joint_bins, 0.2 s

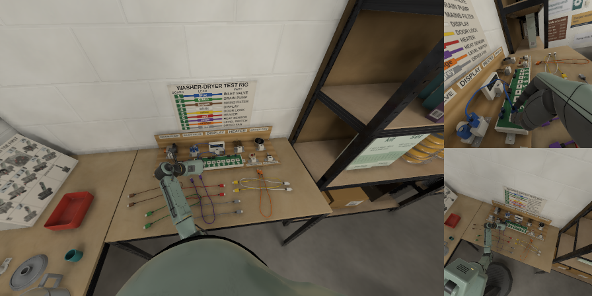R joints -13 18 91 -51 -90 129, 701 -48 899, 70 -17 -69, -30 -95 -6, 2, tips 18 41 149, 21 70 151, 8 54 75, -13 52 67. Torso joints 635. Base. Head -17 46. Camera 107 -24 1617, 67 -20 -72, -29 -96 0

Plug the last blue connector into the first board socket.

129 131 119 126 135 133 0 128 129 128 128 127 128 128 128 128 128 128 128 128 128 128 128 128 128
